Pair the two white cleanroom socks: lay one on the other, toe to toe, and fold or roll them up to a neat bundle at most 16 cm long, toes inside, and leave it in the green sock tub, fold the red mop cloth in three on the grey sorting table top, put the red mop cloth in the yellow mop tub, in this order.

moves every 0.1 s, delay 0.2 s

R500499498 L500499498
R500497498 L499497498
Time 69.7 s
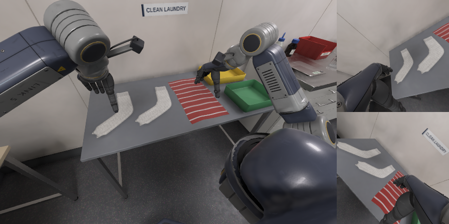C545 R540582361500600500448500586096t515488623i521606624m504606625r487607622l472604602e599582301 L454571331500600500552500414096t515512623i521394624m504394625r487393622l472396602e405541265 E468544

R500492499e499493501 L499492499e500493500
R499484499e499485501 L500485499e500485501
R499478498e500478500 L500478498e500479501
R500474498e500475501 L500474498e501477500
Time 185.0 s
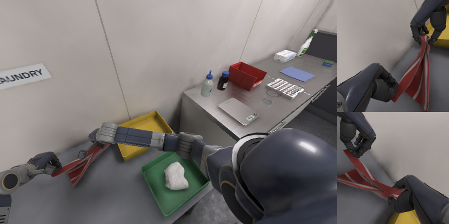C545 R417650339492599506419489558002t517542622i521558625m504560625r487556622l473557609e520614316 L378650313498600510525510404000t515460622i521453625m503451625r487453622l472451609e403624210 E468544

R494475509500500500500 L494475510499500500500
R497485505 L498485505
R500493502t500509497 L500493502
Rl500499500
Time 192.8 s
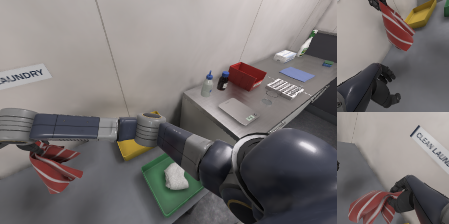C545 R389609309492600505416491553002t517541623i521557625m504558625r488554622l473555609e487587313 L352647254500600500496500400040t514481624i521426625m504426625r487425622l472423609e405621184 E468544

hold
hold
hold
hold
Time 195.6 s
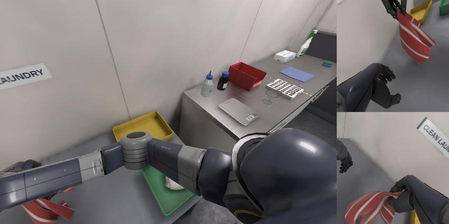C545 R389623282494600506432491573002t517541623i521557625m504558625r488554622l473555609e479593298 L346646248500600500491500400043t515482624i521424625m504424626r487424622l472422609e401617183 E468544

R495516513500505500500
R496515517500503500500
R498514519500502500500
R500514521
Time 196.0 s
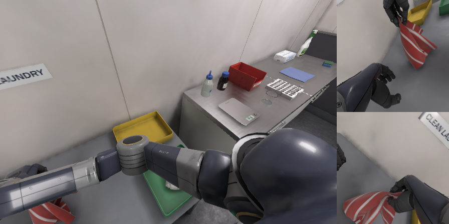C545 R387630286495600507438491578002t517541623i521557625m504558625r488554622l473555609e477594295 L345646248500600500491500400043t515482624i521424625m504424626r487424622l472422609e401617183 E468544

R501513522500499501500
R502513523500498501500
R503513523500498500500
R506514521500497500500
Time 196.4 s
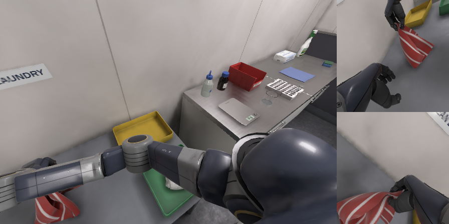C545 R387637296495600507438491578002t517541623i521557625m504558625r488554622l473555609e481597298 L345646248500600500492500400043t515482624i521424625m504424626r487424622l472422609e401617183 E468544

R509515519500496500500
R511516518500496500500
R512516518500496501500e516509513
R512515517500496501500
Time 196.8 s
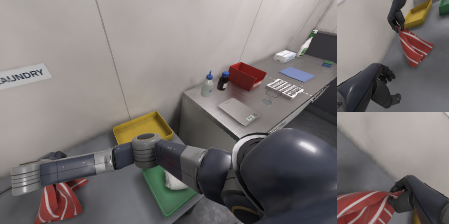C545 R390644305495600506434492575002t517541623i521557625m504558625r488554622l473555609e487601303 L345646248500600500491500400043t515482624i521424625m504424626r487424622l472422609e401617183 E468544

R511514516500496500500
R508510511500497500500
R506506507500498500500
R504503503
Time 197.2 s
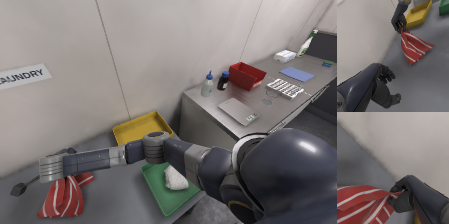C545 R393651311494600506430491571002t517541623i521557625m504558625r488554622l473555609e493605307 L345646248500600500491500400043t515482624i521424625m504424626r487424622l472422609e401617183 E468544

hold
hold
hold
hold
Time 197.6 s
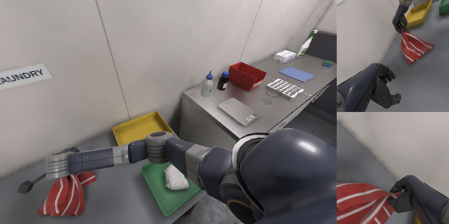C545 R394652312494600506430492570002t517541623i521557625m504558625r488554622l473555609e494605308 L345646248500600500492500400043t515482624i521424625m504424626r487424622l472422609e401617183 E468544

hold
L502498500
hold
hold
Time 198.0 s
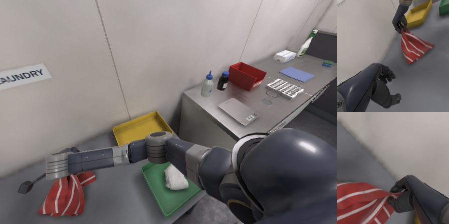C545 R394652312494600506430492571002t517541623i521557625m504558625r488554622l473555609e494605308 L345646248500600500491500400043t515482624i521424625m504424626r487424622l472422609e401617183 E468544

hold
hold
hold
hold
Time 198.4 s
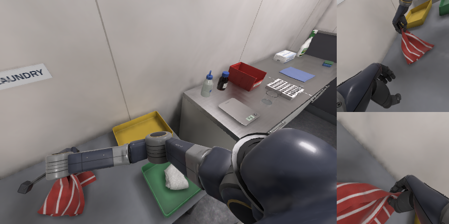C545 R394652312494600506430492571002t517541623i521557625m504558625r488554622l473555609e494605308 L345646248500600500491500400043t515482624i521424625m504424626r487424622l472422609e401617183 E468544

hold
R503500501500498500500 L505500503500498500500
R505502502500495500500 L509500506500494500500
R507506505500492501500 L515501509500489500500
R509508507500489501500 L521502513499484500500
R511509507500487500500 L523503515499482500500
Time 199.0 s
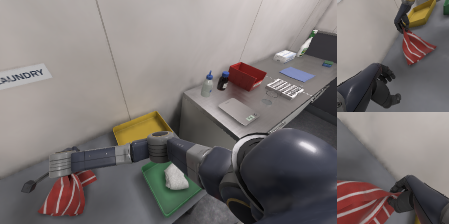C545 R396653313493600506425491565002t517541623i521557625m504558625r488554622l473555609e497607309 L348646250500600500500500400043t515482624i521424625m504424626r487424622l472422609e405620183 E468544

R511509508500487500500 L524503516500481500500e523517505
R510510508500486500500t499511496 L523503516500481500500
R510510507500486500500e516501510 L524503516499482500500
R510510507500487500500 L524503515499482500500
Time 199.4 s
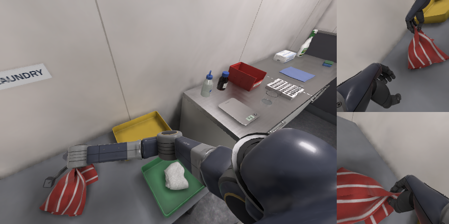C545 R399657317492600505413491549002t517541623i521557625m504558625r488554622l473555609e505610313 L358648257501600499528499404043t515482624i521424625m504424626r487424622l472422609e415628185 E468544

R510509507500487500500 L523504515500482500500
R510508506500487500500 L522504513500483500500
R509506505500488500500 L522505512499485500500
R508505504500489501500 L521505511499486500500
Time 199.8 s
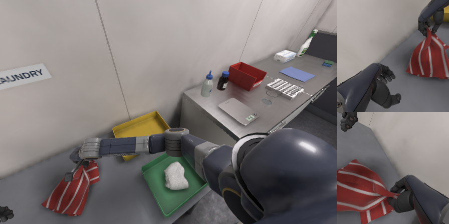C545 R403661319492600503405491531002t518541623i521557625m504558625r488554622l473555609e511610316 L367650263501600499553498415043t515482624i521424625m504424626r487424622l472422609e426634191 E468544

R508505504500489501500 L521506511499486499500
R509505504500489500500 L521506511499487499500
R508504503500489500500 L521506510499487500500
R507504503500489500500 L521506510500487500500
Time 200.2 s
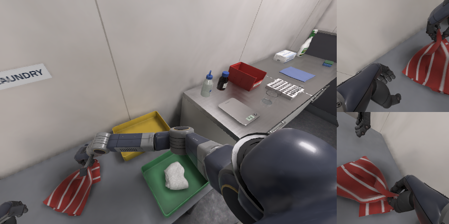C545 R406664321491600502401491514002t518541623i521557625m504558625r488554622l473555609e515610318 L376652268503600498570497428043t515482624i521424625m504424626r487424622l472422609e435638197 E468544

R508505503500488500500 L521506510500487499500
R508505503499488500500 L521505510499487499500
R508505503499489500500 L520506509499487500500
R507504503500489500500 L519506509500487500500
